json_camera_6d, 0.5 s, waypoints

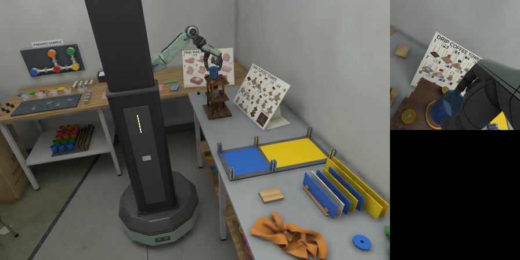R 118 -386 1630, 7 84 54, 100 -6 -3, 33, tips 20 20 149, 19 91 150, 8 54 76, -14 51 67. Base. Camera 885, -7 -84 -54
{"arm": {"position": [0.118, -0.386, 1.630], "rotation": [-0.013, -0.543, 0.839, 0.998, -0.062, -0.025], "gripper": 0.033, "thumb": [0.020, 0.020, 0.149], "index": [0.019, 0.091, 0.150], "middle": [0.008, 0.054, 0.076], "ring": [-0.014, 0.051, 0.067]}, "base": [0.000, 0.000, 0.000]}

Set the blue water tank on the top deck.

{"arm": {"position": [0.117, -0.380, 1.633], "rotation": [-0.012, -0.543, 0.840, 0.998, -0.062, -0.026], "gripper": 0.018, "thumb": [0.020, 0.033, 0.147], "index": [0.022, 0.077, 0.148], "middle": [0.008, 0.054, 0.076], "ring": [-0.014, 0.052, 0.067]}, "base": [0.000, 0.000, 0.000]}
